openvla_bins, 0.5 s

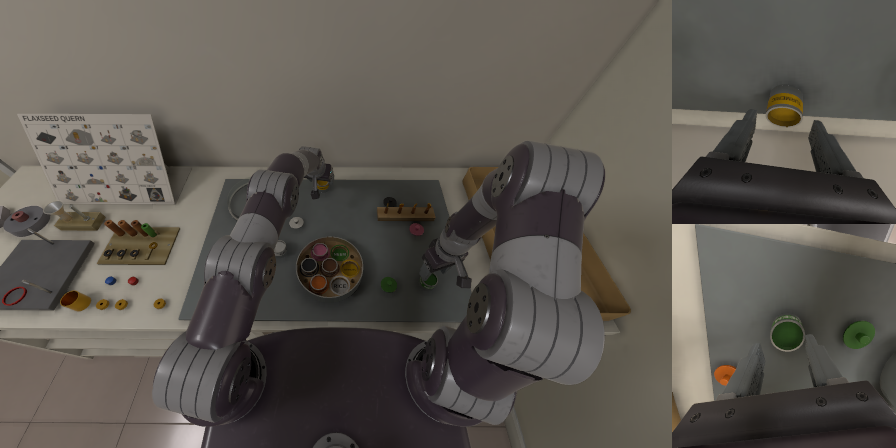R 280 137 769, 0 57 82, -94 27 -19, 52. L -53 -168 996, 10 9 99, -98 -17 12, 68. Base. Head 0 55. Camera 790, 0 -57 -82

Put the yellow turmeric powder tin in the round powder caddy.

128 128 128 128 128 128 142 128 137 141 128 128 128 184 128 128 128 128 128
